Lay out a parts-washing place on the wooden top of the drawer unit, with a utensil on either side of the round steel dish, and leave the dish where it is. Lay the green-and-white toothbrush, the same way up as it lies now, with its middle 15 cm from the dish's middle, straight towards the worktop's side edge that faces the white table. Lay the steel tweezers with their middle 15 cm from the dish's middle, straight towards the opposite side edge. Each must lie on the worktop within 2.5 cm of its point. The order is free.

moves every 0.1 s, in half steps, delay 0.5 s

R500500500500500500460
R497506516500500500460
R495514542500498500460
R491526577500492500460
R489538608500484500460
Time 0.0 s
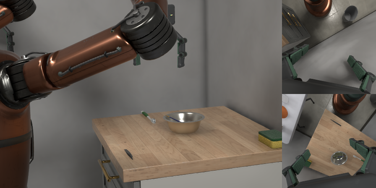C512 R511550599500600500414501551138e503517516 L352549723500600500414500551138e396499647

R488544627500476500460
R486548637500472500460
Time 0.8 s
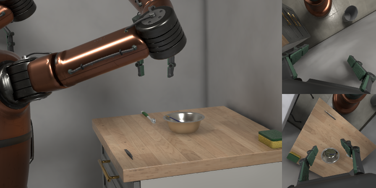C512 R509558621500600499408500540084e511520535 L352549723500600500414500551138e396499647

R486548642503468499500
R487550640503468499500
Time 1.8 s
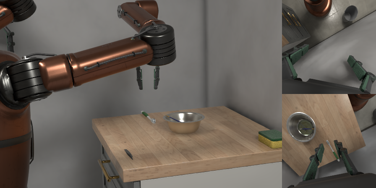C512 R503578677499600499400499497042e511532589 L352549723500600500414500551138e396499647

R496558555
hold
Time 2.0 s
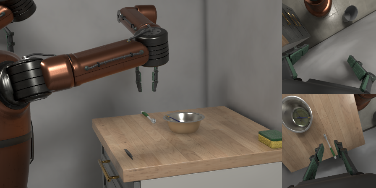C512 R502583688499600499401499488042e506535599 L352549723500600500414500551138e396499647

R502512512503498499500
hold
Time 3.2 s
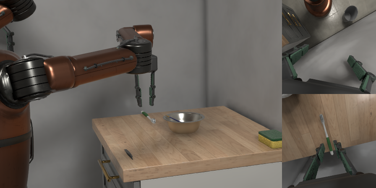C512 R501602707500600500403500475036e494544618 L352549723500600500414500551138e396499647

R500512500
hold
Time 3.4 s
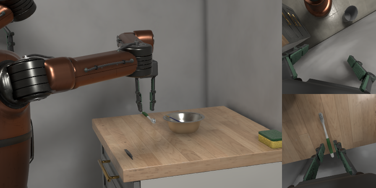C512 R501607708500600500403500475035e494547618 L352549723500600500414500551138e396499647

hold
hold
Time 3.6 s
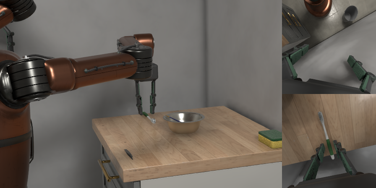C512 R501610708500600500403500475036e494549618 L352549723500600500414500551138e396499647

hold
R500496500
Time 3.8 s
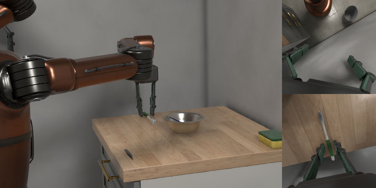C512 R501611708500600500403500475031e494550618 L352549723500600500414500551138e396499647

R501478498
R502458494
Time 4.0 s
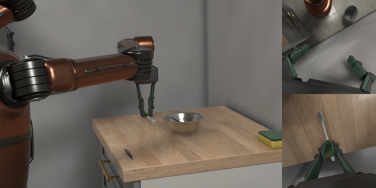C512 R501612708500600500403500475016e494550618 L352549723500600500414500551138e396499647

R510438482e513464484
R515432469
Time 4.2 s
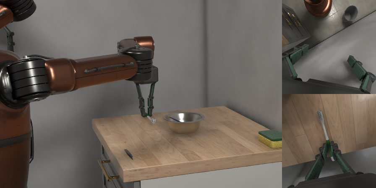C512 R501612708500600500403500475014e494550618 L352549723500600500414500551138e396499647

R515448469
hold
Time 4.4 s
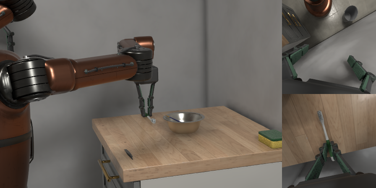C512 R501612708500600500403500475014e494550618 L352549723500600500414500551138e396499647

hold
hold
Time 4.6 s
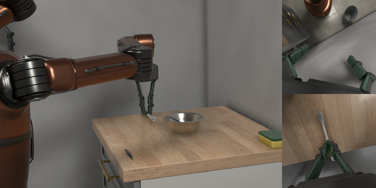C512 R502608707500600500403500475014e494549618 L352549723500600500414500551138e396499647

hold
hold
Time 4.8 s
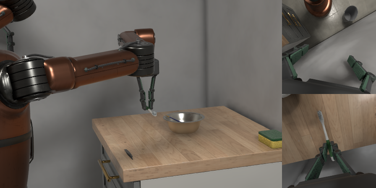C512 R503603705501600500403501475014e496546616 L352549723500600500414500551138e396499647

R507474483500502500500
R517452466500506500500
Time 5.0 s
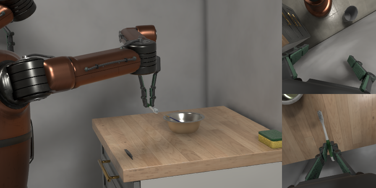C512 R504601703500600500403500475014e498544614 L352549723500600500414500551138e396499647

R534434436500520500500
R546438411500536500500 L499498497
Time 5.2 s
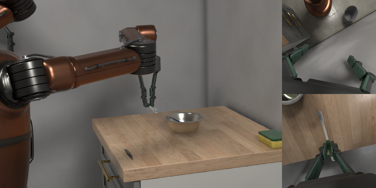C512 R504600703500600500403500475014e498544614 L352549723500600500414500551138e396499647

R557456390499552502500e560474395
R565478378499562502500
